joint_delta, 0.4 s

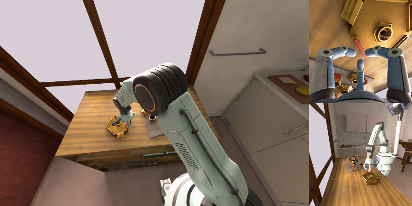R joints -37 42 94 -3 33 24, 438 356 54, 7 9 -99, 96 27 9, 24, tips 0 -20 132, 18 10 133, -17 10 132. Torso joints 307. Base. Head -6 50. Camera 46 202 715, 64 -7 -77, -11 -99 0

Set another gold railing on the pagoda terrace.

R579477511518514420499t500501500i499500500m500500501
